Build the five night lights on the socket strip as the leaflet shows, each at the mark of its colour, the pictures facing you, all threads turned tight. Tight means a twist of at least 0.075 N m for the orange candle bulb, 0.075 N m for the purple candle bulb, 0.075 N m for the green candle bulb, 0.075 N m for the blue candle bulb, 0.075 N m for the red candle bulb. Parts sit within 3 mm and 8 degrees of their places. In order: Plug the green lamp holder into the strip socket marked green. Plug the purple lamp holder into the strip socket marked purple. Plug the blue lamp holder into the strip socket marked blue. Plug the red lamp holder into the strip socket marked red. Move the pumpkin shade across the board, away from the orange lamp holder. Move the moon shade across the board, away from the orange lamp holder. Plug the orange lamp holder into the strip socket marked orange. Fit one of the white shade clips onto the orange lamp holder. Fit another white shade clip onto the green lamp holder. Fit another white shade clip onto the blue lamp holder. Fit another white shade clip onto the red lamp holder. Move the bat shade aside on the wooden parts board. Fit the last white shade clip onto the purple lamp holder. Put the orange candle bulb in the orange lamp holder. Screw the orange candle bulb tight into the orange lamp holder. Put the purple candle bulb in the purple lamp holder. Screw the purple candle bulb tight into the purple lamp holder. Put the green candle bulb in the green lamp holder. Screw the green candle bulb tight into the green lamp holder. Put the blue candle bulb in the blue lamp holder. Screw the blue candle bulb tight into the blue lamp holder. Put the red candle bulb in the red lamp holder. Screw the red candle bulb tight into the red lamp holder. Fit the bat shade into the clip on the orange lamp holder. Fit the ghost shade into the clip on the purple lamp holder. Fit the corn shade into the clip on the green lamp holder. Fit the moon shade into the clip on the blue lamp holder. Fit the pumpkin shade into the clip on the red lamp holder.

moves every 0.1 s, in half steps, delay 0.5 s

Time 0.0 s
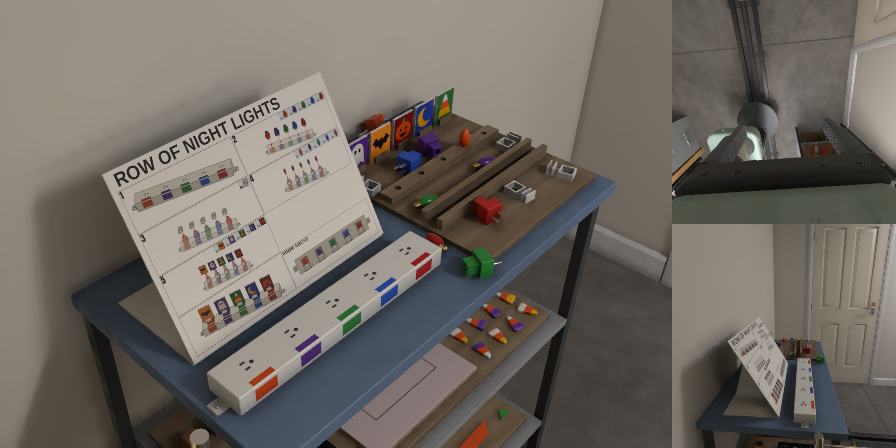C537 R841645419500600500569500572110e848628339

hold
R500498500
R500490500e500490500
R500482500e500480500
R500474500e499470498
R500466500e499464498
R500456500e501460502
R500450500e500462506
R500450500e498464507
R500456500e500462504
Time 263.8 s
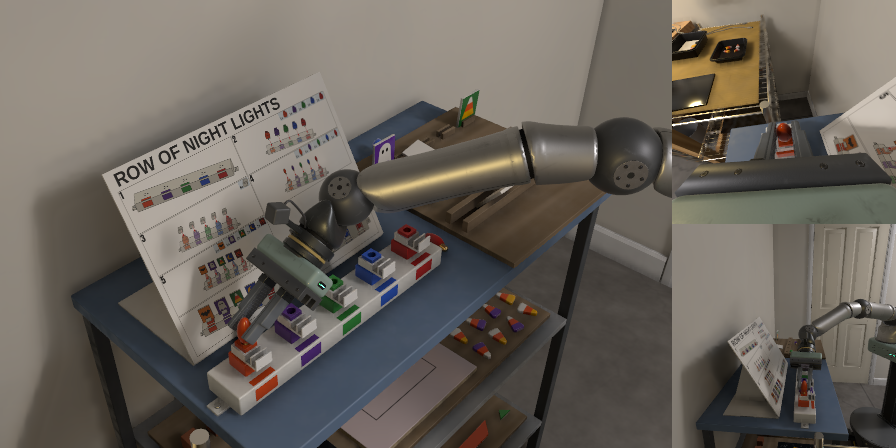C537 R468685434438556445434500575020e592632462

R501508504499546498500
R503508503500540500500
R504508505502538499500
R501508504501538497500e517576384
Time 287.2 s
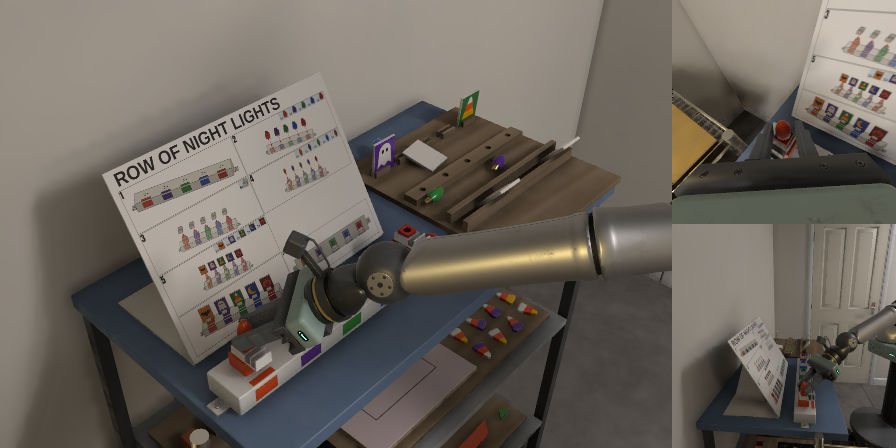C537 R467687436418556511513501599029e601627420

R499500498498424501500
R501500504498434501500
R504506500500456500488
R506504498500478500500
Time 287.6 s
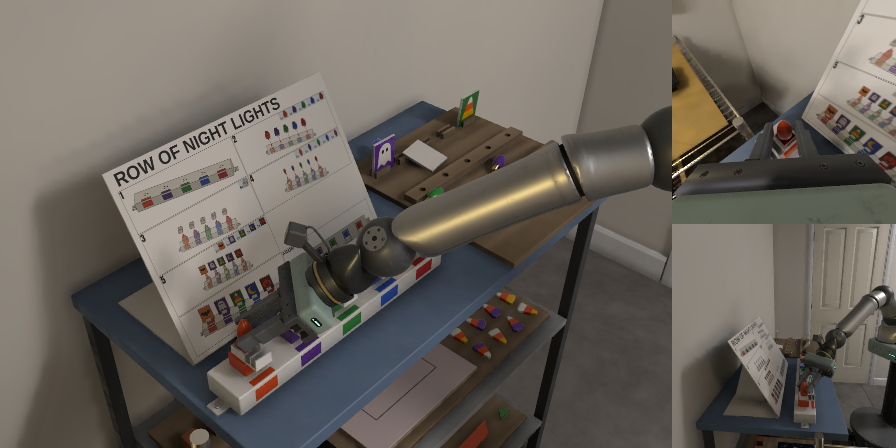C537 R467686435418556486483500598029e598617443

R503504501499492498500
hold
hold
R501504502500510500500
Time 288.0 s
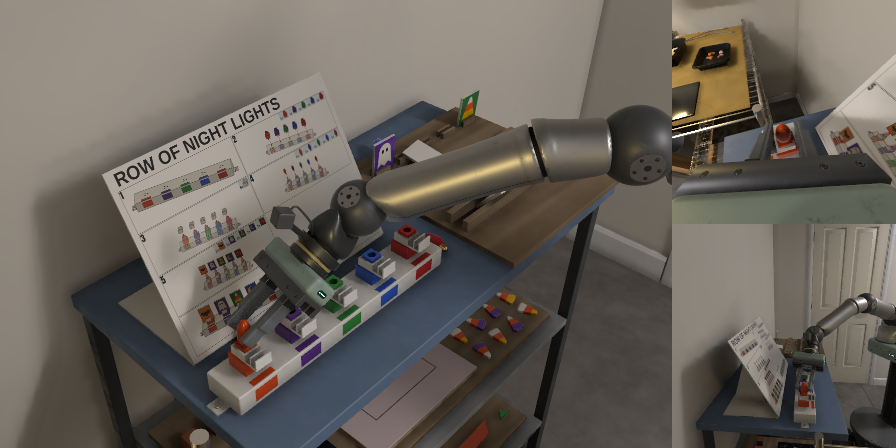C537 R467685434433555450440500580029e593628458

R501504502500522500500
R499504503501536497500
R499504503501550497500
R499504503500558500500e524442439
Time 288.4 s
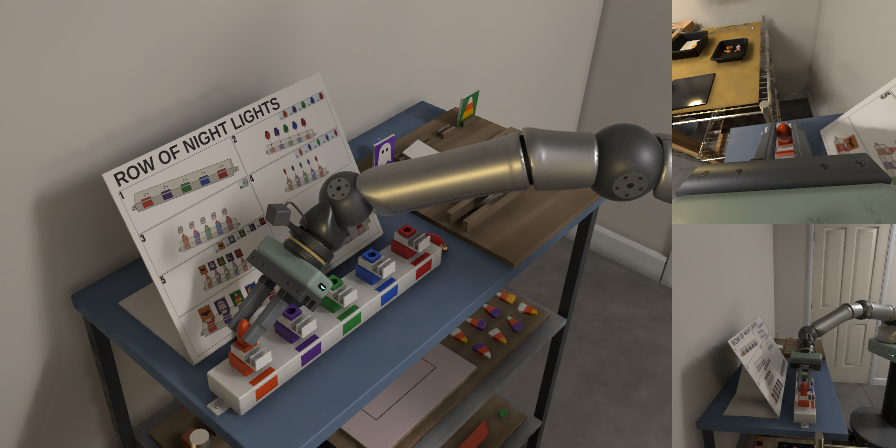C537 R468685434439555444432500573020e592634461

R501506504499560498500
R501508504501552497500
R501508504499544498500
R501510504499540498500
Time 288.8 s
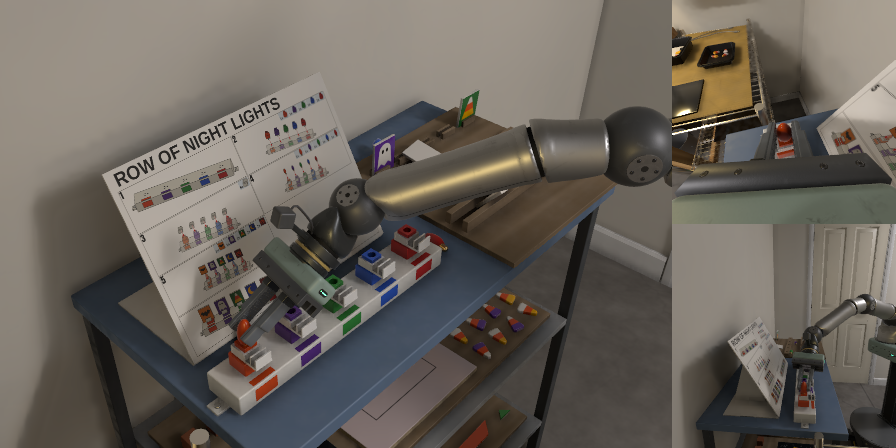C537 R467685434432555451441500581020e594625457

R501510504501538497500e517560384
R501508504501538497500e518578397
R501508504500540500500e515596411
R501506502500542500500
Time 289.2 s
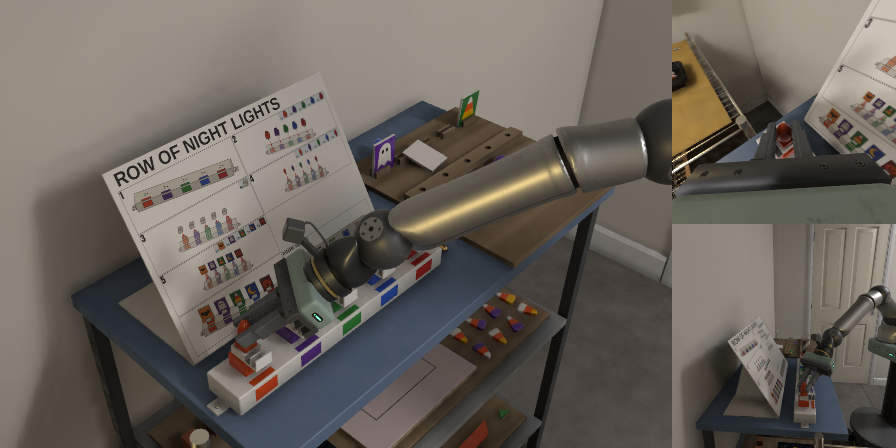C537 R467686435418555486484500599020e598617442

R501504502499546498500
R502504499500546500500
R502504499501538502500
R502506499500526500510
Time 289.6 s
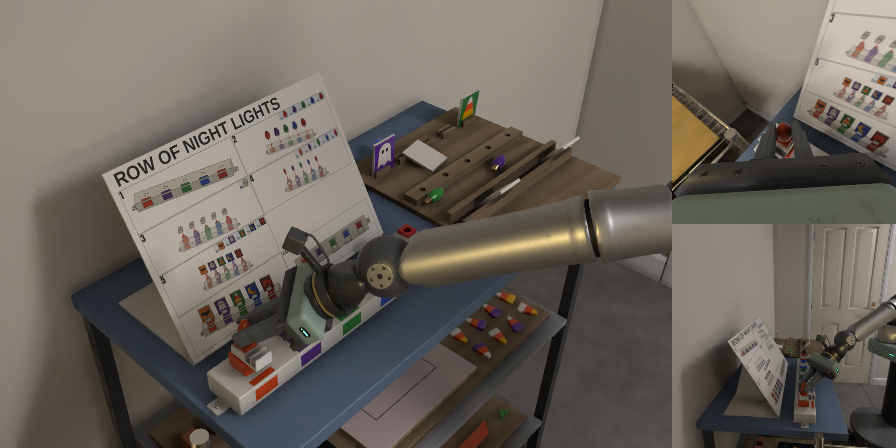C537 R467686435417556507509500600021e602628419

R502506499500512500509
hold
R500498496500500500500
R499498498499496498500
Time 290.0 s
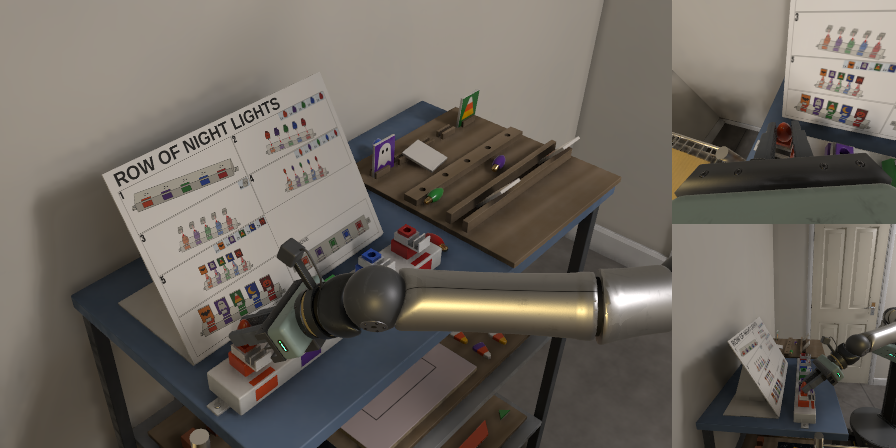C537 R467686436424556533540501591021e601648412

R497498499499482498500
R499498498500468500500
R500500500500464500500
R500502500500462500500
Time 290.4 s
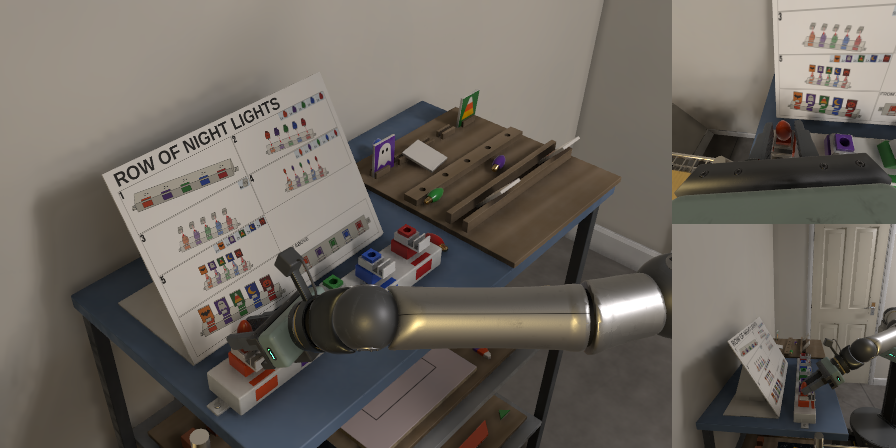C537 R468686436430555545554500584030e599652417

R499502498500462500500
R501502497500462500500e494410552
R499502498500462500500
R501500497502462499500e483422601
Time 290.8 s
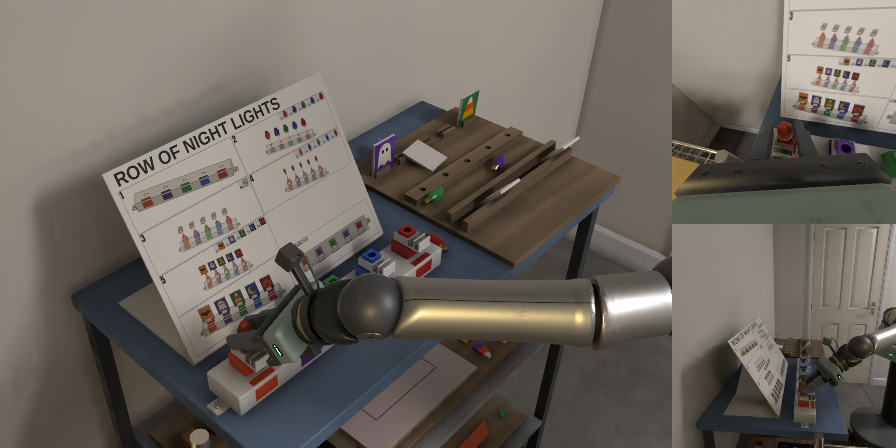C537 R467686436425556535543500590030e601648412

R500498496502462499500e485444605
R500498494500462500500
R499498496500462500500
R499496498500456500500
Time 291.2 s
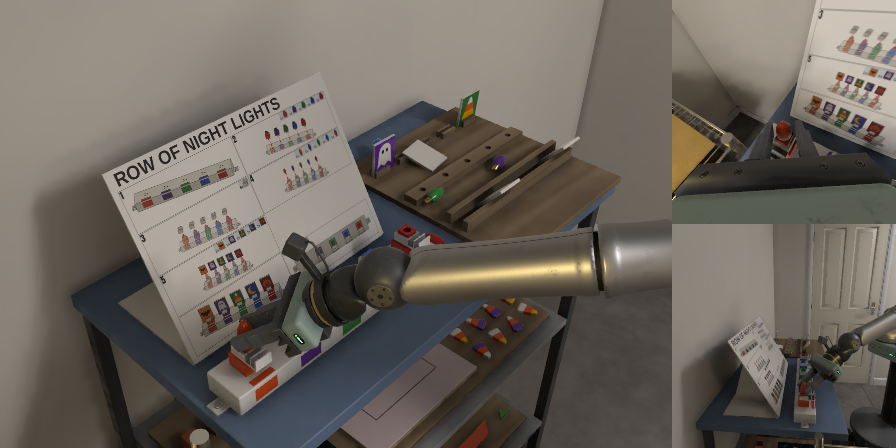C537 R467686435419556516519501598030e602630417

R498500494497436499500
R499502498497424499500
R503504503500438500500
R507504502500460500488
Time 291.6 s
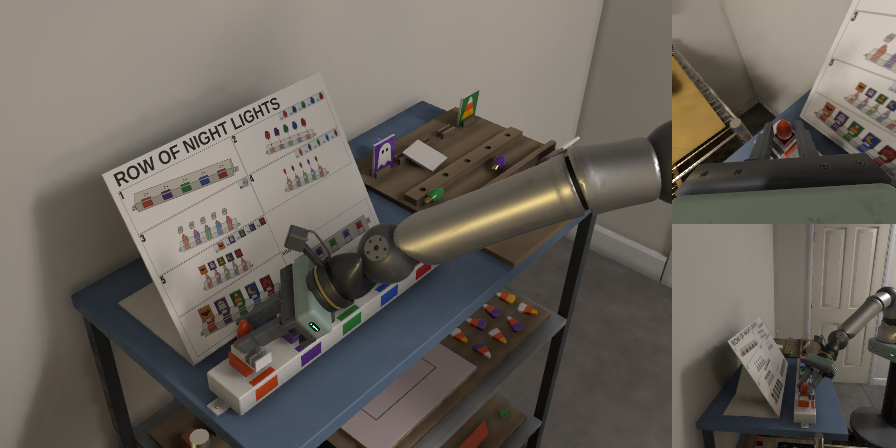C537 R467687434418556490488500599030e599618439

R504504500500480500500
hold
hold
hold
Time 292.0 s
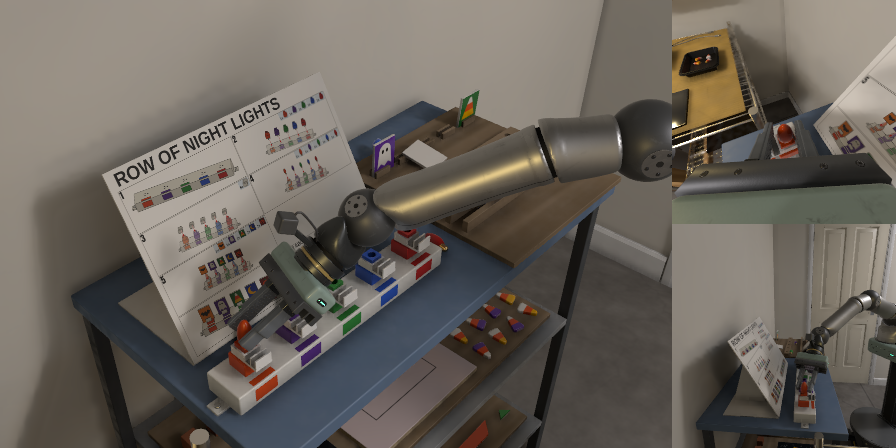C537 R467686433429555456447500585030e594625456

R501504502502500499497
R501504502502500499497
hold
R501504502499500498497
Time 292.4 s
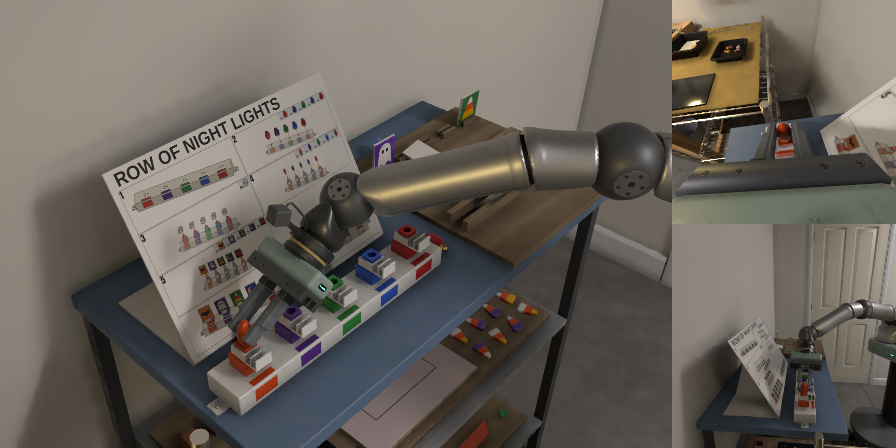C537 R468686433439555444432500574021e592634460

R501504502499500498497
hold
R501504502502502499500
R501504502502510499500
R501506502502522499500
R499506503502538499500
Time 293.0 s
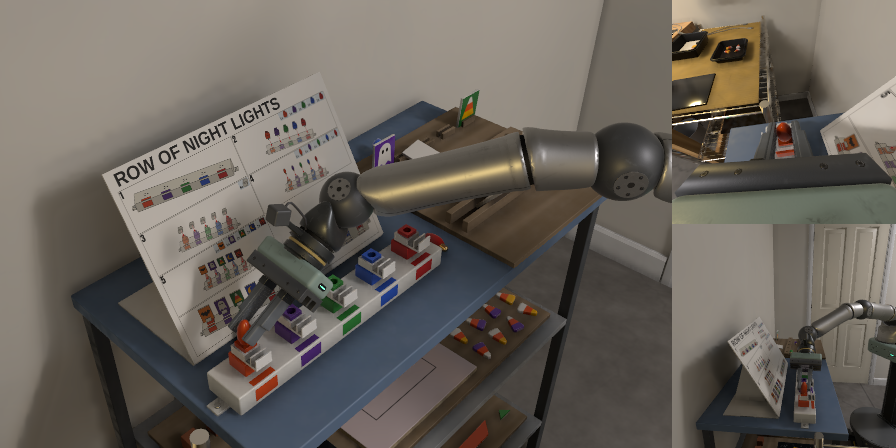C537 R468686434439555444432500574021e592634460

R499506503501552497500
R500506504501560497500e522446436
R501506504500562500500
R501506504500554500500
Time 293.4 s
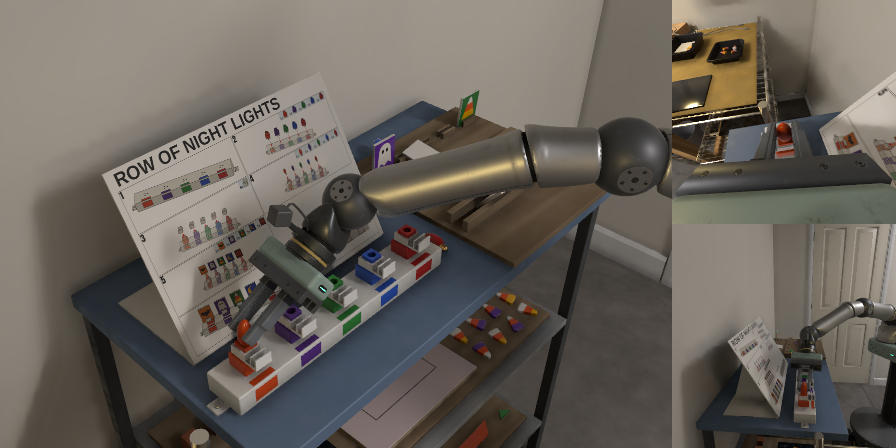C537 R468686434436555447436500577021e592632460

R501506504499546498506
R500508506501542497500
R500506504502540499500e519568377
R500504504500540500500
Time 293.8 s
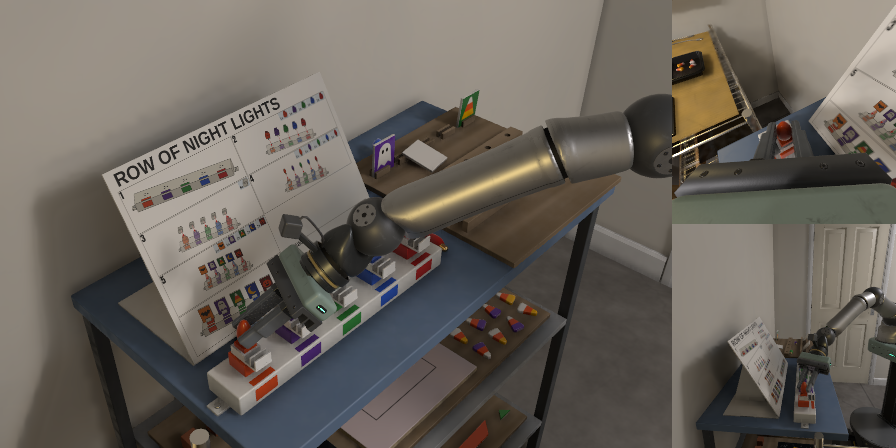C537 R467686434421556475470500595021e596619451

R500502504500540500500
R500502504500544500500
R500500504501548502500
R501500502503546501500
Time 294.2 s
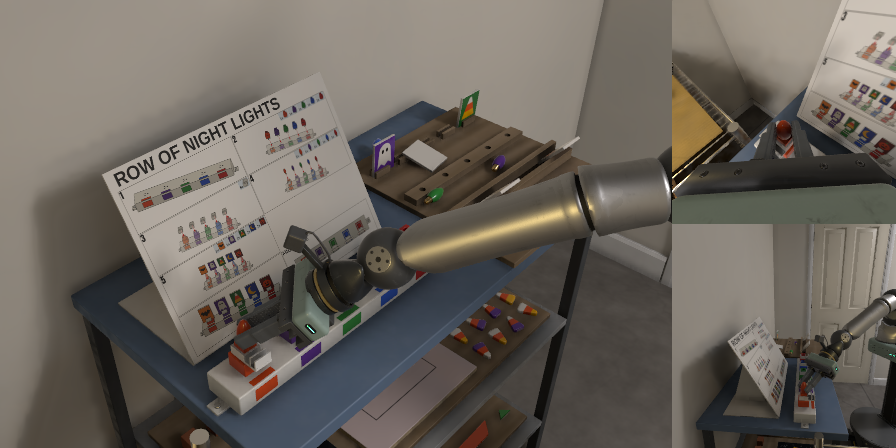C537 R467686435417556499499500600021e600621429

R501500502501536502500
R501502502501522502500
R501502502500510500500
hold
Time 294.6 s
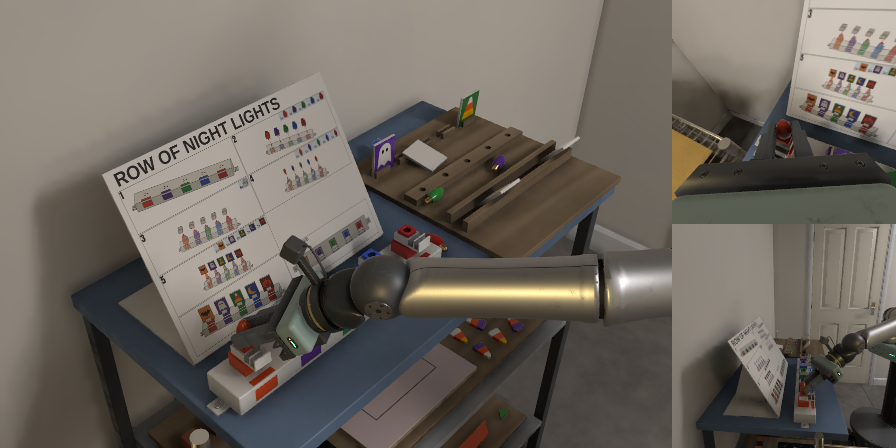C537 R467686436422557527533500594021e603640411

hold
R500502500500500500510
hold
hold
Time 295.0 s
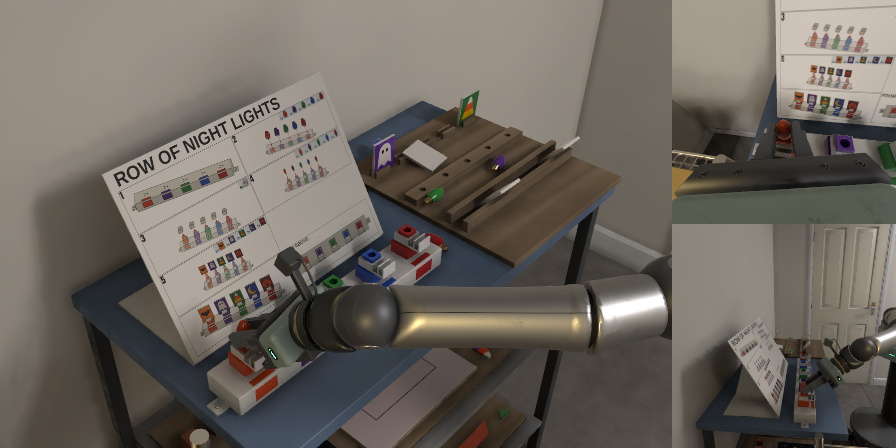C537 R468686436430556544553500585021e599652416

hold
hold
hold
R499498498500486500500
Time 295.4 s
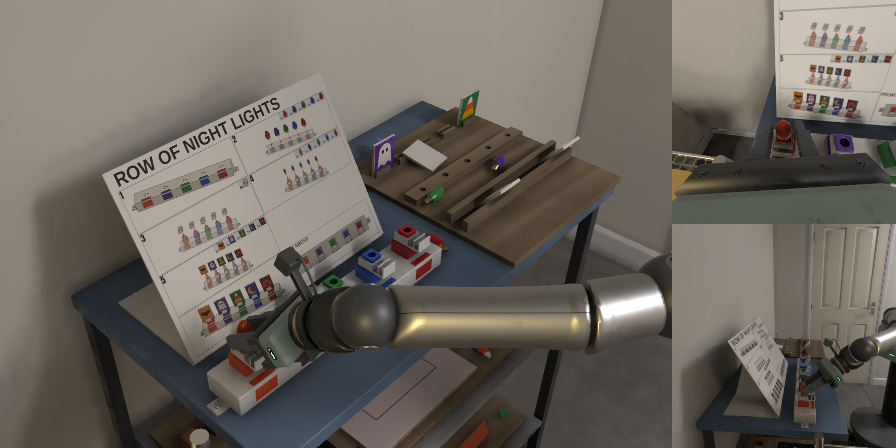C537 R468687436430556545554500584030e599653417

R499498498500470500500
R499498498500464500500
R498502501500462500500
R500502500500462500500
R502502499500462500500
R501502497501462497500
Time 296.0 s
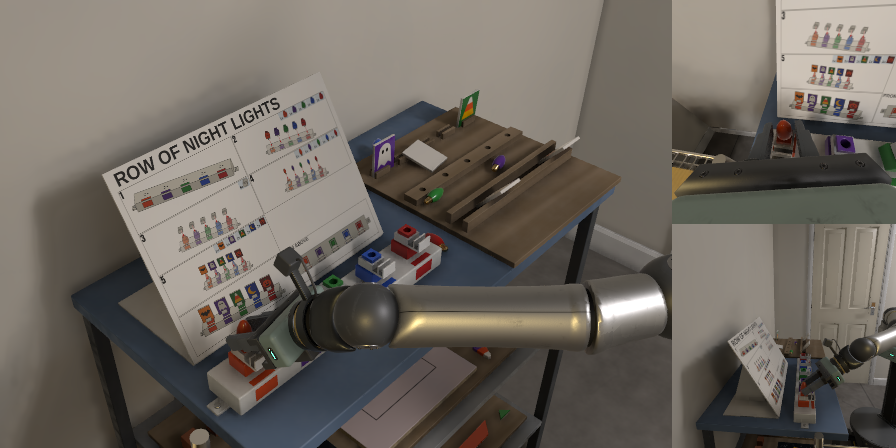C537 R467686436428556541550500587030e600651415

R500500496501462497500e484422596
R500498494500462500500e484442603
R500498496500462500500
R500498496500462500500
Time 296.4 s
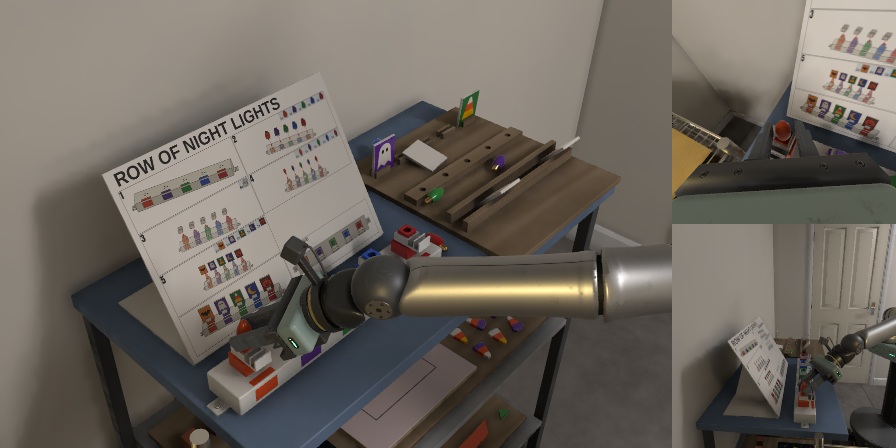C537 R467687436420556522527500596030e603637413

R499498496500458500500
R499500496499440498500
R501502497499424498500
R503502501498434501500
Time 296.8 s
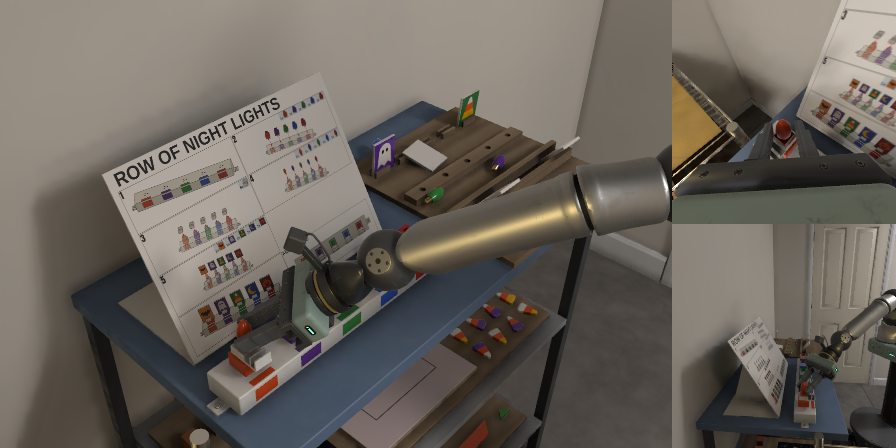C537 R467687435417556497496500600030e600620432

R504506500500454500487
R506506500499476498500
hold
hold
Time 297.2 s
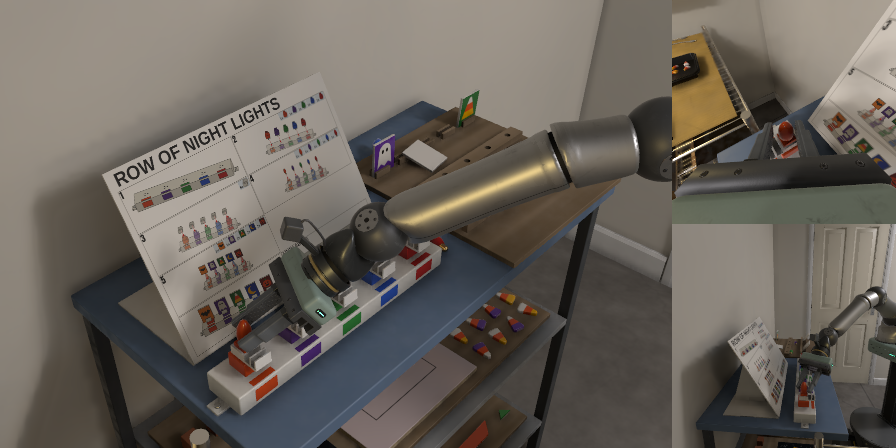C537 R467686434423556469462499593030e596619450

hold
R501504502502508499500
R501504502502520499500
R499506503500538500500
